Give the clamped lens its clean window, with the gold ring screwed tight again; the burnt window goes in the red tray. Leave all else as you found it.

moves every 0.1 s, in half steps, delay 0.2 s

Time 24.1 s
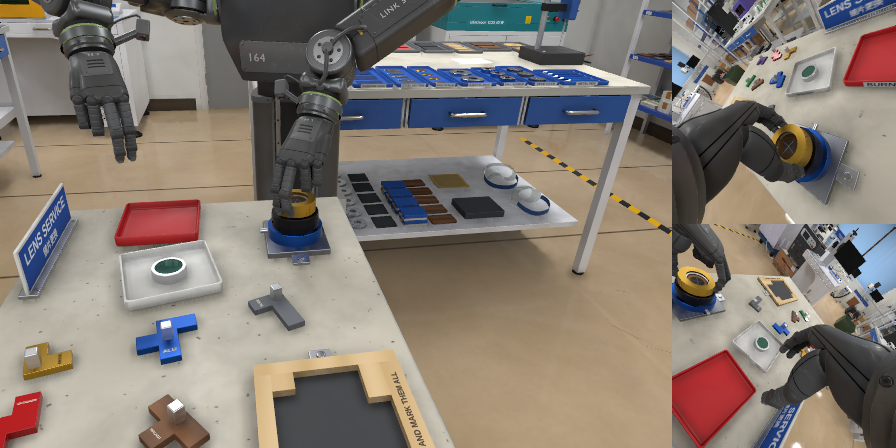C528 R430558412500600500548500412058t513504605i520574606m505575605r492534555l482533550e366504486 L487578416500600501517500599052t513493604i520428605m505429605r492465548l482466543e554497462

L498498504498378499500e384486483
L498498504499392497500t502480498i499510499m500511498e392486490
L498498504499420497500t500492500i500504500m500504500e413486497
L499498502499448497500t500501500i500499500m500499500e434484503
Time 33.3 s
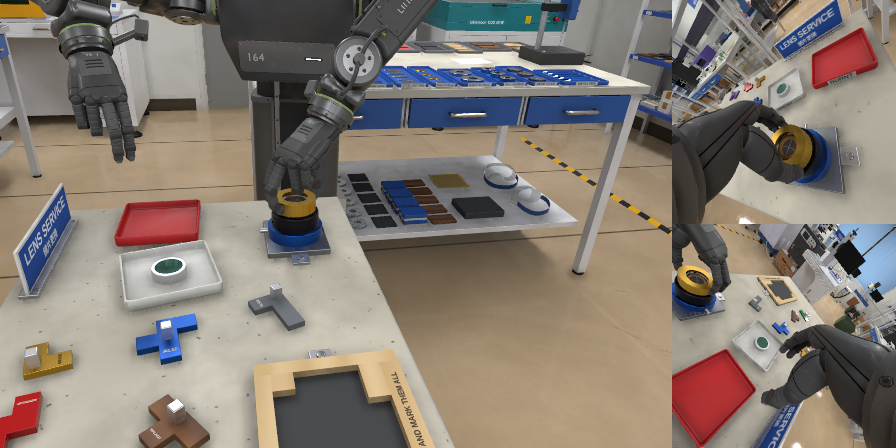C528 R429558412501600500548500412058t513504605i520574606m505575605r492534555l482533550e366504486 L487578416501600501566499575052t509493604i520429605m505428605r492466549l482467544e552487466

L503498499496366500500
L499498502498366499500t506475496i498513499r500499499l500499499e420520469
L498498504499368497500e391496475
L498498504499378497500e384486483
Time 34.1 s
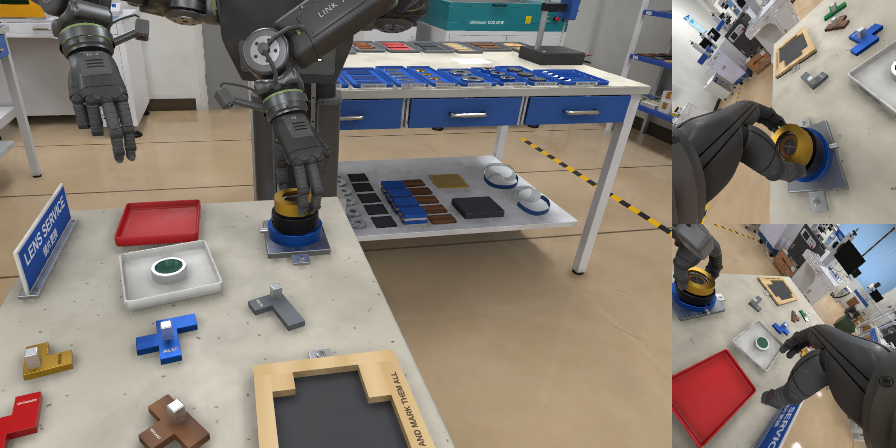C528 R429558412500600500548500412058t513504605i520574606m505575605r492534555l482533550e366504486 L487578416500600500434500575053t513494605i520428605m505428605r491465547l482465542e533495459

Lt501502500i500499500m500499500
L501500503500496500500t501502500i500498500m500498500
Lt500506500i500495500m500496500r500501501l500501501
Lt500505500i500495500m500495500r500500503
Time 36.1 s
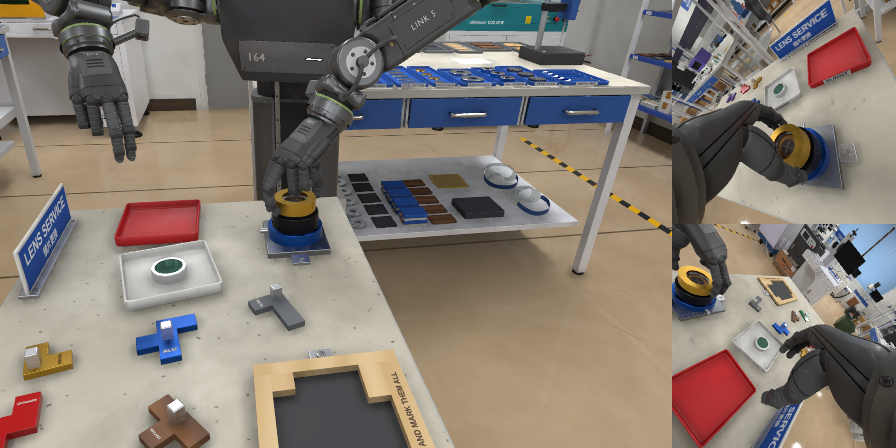C528 R429558412500600500548500412058t513504605i520574606m505575605r492534555l482533550e366504486 L487578416502600500583498556065t512499605i520422605m506422605r492466555l482467550e564503464

L501498503501622503500
L501498503501630503500e440576467
L498498504500624504500
L497498503501610503500t500499500i500503500m500501500e410526467
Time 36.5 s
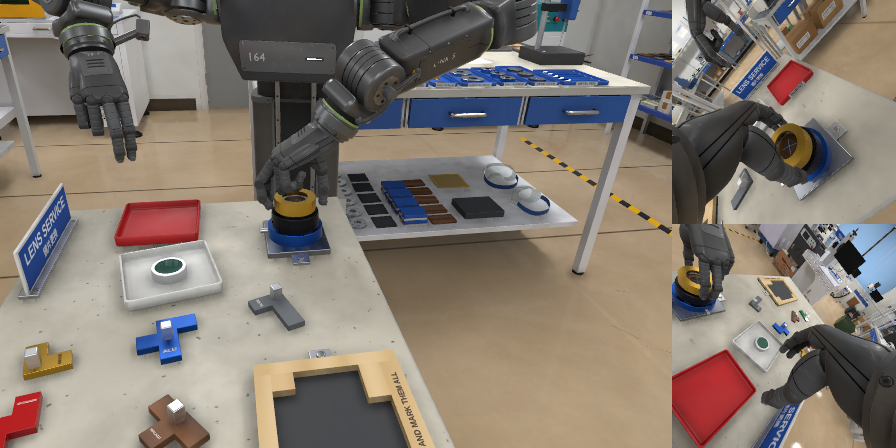C528 R429558412500600500548500412058t513504605i520574606m505575605r492534555l482533550e366504486 L487578416502600500600498491065t512499605i520422605m506422605r492466555l482467550e562519461

L498498504499582502500t500493500i500508500m500507500e421502472
L499498502498554499500t500488500i500513500m500512500
L501498503498524499500t500489500i500511500m500512500e471484490
L501498503499498497500t500499500i500501500m500501500
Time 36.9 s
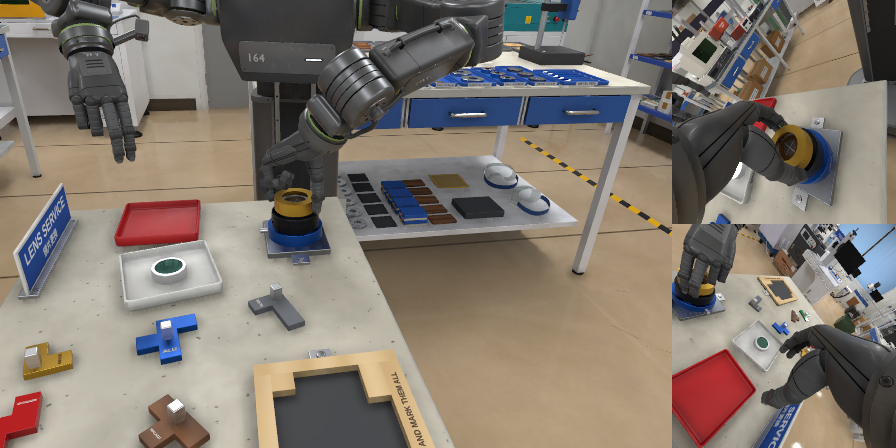C528 R429558412500600500548500412058t513504605i520574606m505575605r492534555l482533550e366504486 L487578416499600500580501439054t513495605i520429605m506429606r492466555l482467550e550522457

L504498502499466497500t500488500i499504500m499503499r500500499l500500499
L504500502498436499500t501478498i499509500m499508498r500500497l500500498
L504500502498406499500t502473496i499512499m499512497l501500498
L501498503499386502500t502475497i499513499l501500498
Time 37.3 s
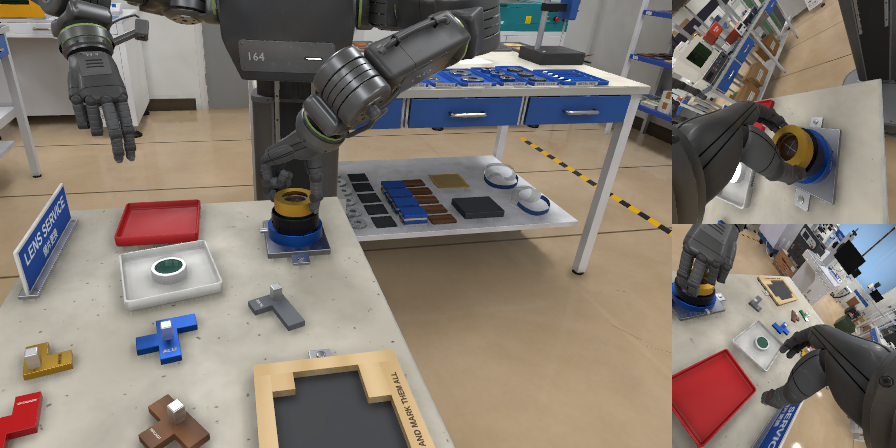C528 R429558412500600500548500412058t513504605i520574606m505575605r492534555l482533550e366503486 L487578416501600500588499452053t513494605i520429605m505429605r492466554l482467549e553520458

L501498503499372502500t502475496i499514498m500513497r500500498l501499498e564432535
L501498503499370502500r500500498
L501498503499390502500r500500498l500500498
L500498504499416502500
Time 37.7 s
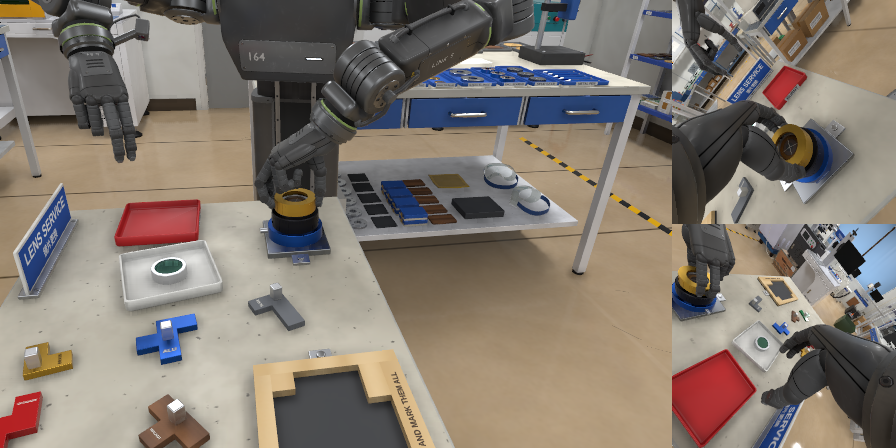C528 R429558413500600500548500412058t513504605i520574606m505575605r492534555l482533550e366504486 L487578416501600500596499529052t512494605i521429605m505429605r492466551l483467546e564510463

L498498504499438502500r500500498l500500498e427386509
L500498504499448502500e406390509
L502498505500452500500e428424507
L501502507501440498500i498513499r500499499l500499499e488494497
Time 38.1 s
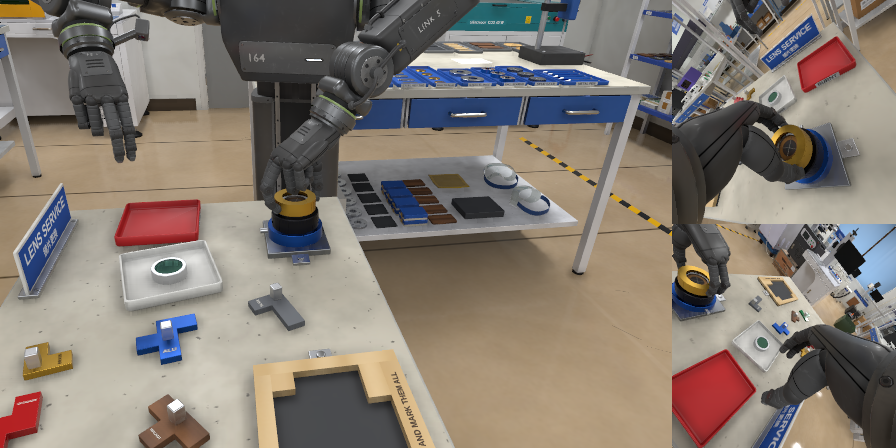C528 R429558412500600500548500412058t513504605i520574606m505575605r492534555l482533550e366504486 L487578416500600500577500563052t511494604i521430605m505429605r492467549l482467544e554490465

L500502504501414498500e541564484
L502498501497386501500t506475497r500499499e537590474
L504498500497370501500
L502498501497364501500t507476497i498515499r500499499l500499499
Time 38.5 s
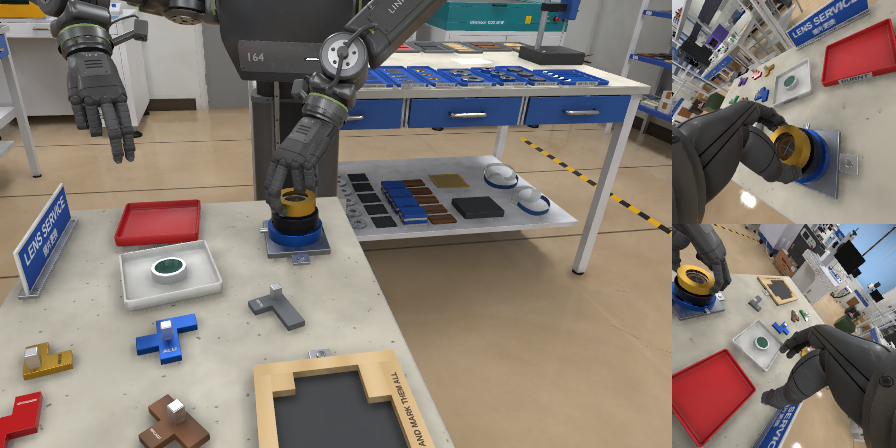C528 R429558412500600500548500412058t513504605i520574606m505575605r492534555l482533550e366503486 L487578416501600501546499589052t509493604i520429605m504428605r492466548l482466544e555493464

L499498502498364499500e406506472
L498498504498372499500e383486480
L500498504499384497500e384482487
L500498504499406497500t501486499i499508499m501507499e401486494
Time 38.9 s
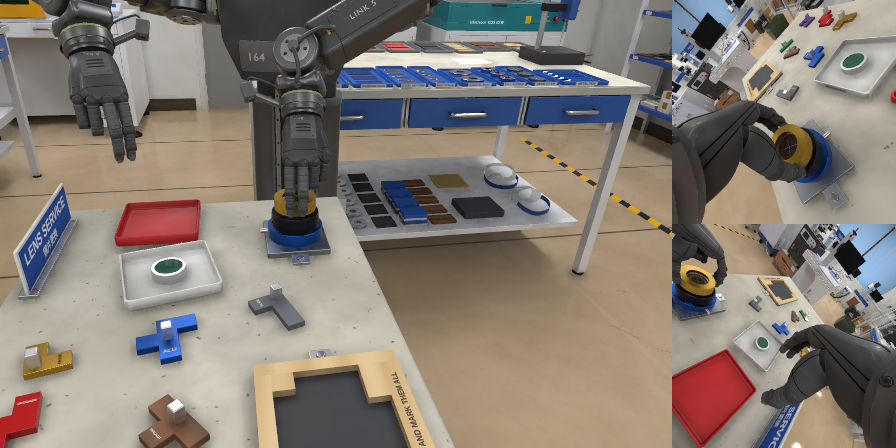C528 R429558412500600500548500412058t513504605i520574606m505575605r492534555l482533550e366504486 L487578416499600500469499595052t513493605i520429605m504429605r492465547l482465543e544497459

L500498504499434497500t500499500i500501500m500501500e427492498
L498498504501464498500t500501500i500499500m500499500
L500498504501490498500t500501500i500499500m500499500
L501500503500520500500t501502500i500498500m500499500
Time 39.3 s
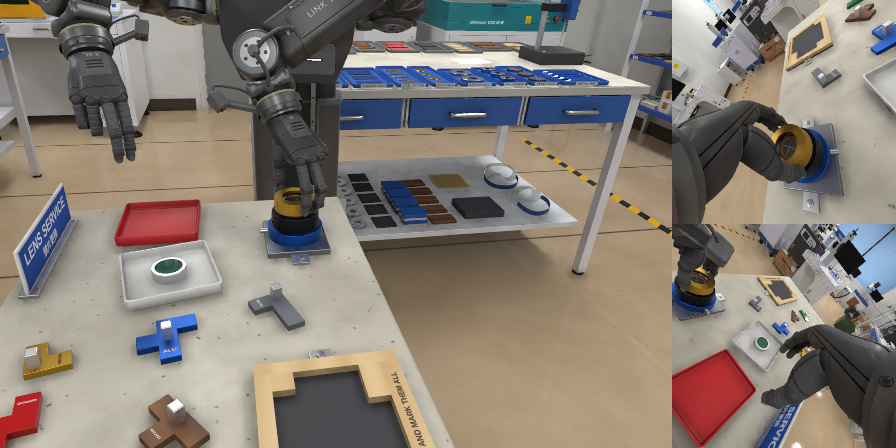C528 R429558412500600500548500412058t513504605i520574606m505575605r492534555l482533550e366504486 L487578416500600500430500572055t512495604i521427605m504427605r492465547l482465543e531494459

L501500503500552500500t501503500i500498500m500498500
L503500503500582500500t500505500i499495500m500495500r500501502l500501501
L503498503500606500500t500503500i499497500r500501505l500502505e594506508
L503498503500622500500m501498500l500501503e617524511
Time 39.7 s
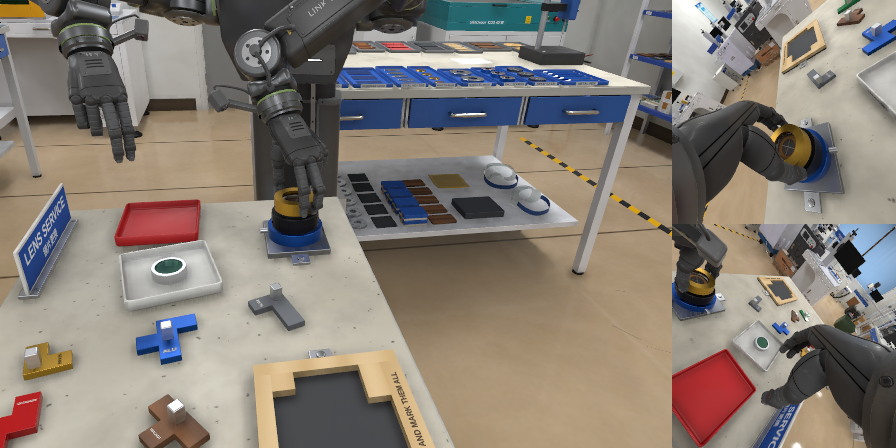C528 R429558412501600500548500412058t513504605i520574606m505575605r492534555l482533550e366504486 L487578416500600500450500586061t513498605i521424605m505424605r492465548l482465543e535493460

L501498503500630500500e628542516
L504498502500634500500r500500502l501501502
L503500503502634501500l501501503e592534523
L503500503502628501500r500500502
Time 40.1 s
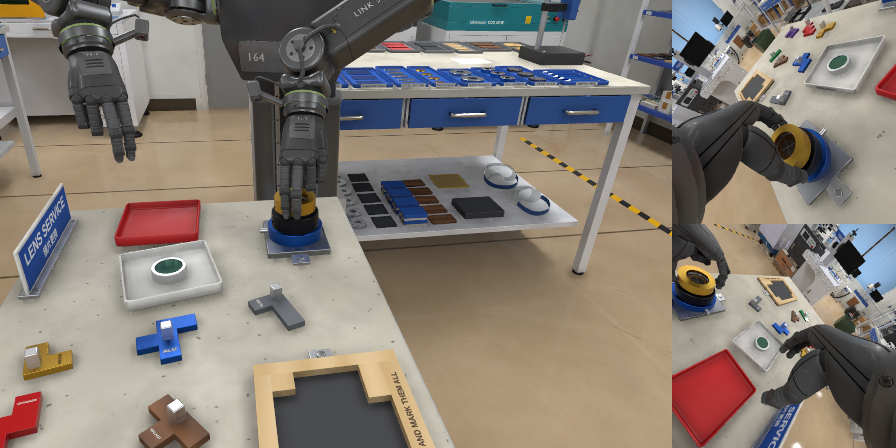C528 R429558412500600500548500412058t513504605i520574606m505575605r492534555l482533550e366504486 L487578416501600501531499595064t513499605i520423605m505422605r492466553l482467547e554498462

L502498501499614502500e540520512
L502496496497600503500r500500502l500500501
L500496496498598504500l500500501
L501496498501606503500
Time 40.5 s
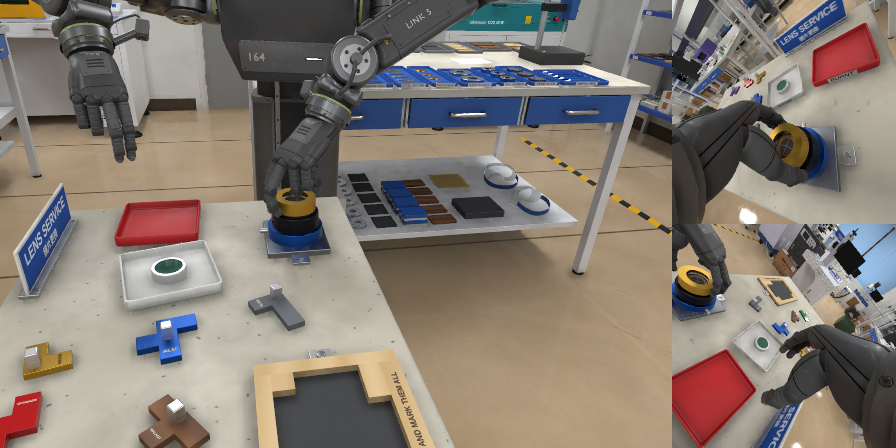C528 R429558412500600500548500412058t513504605i520574606m505575605r492534555l482533550e366504486 L487578416502600500579498561064t513499605i520423605m505422605r492466555l482467549e563501465

L502498501501618503500
L501498503501626503500e461590473
L500498504500626504500
L498498504501618503500e416538468
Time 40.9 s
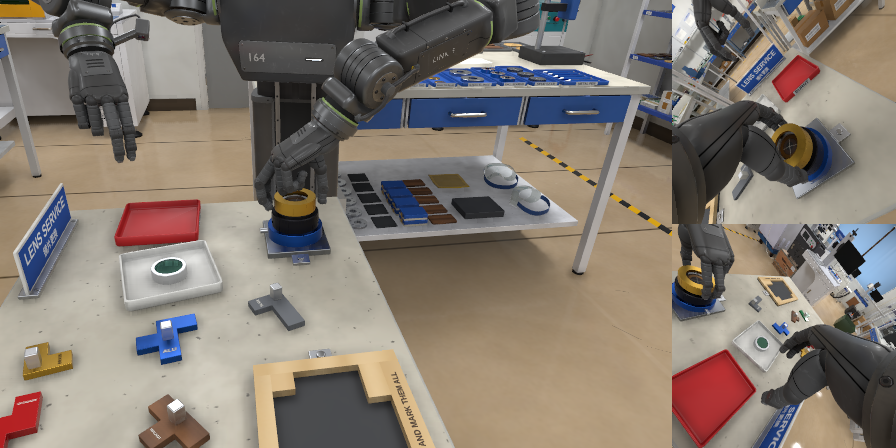C528 R429558412500600500548500412058t513504605i520574606m505575605r492534555l482533550e366504486 L487578416502600500600498501064t513499605i520423605m505422605r492466555l482467550e564518462

L498498504501598503500t500496500i500504500m500505500e412516468
L498500504500570500500t500490500i500510500m500510500e427492477
L499498502498538499500t500488500i500512500m500512500
L501498503498510499500t499499500i500499500m500501500
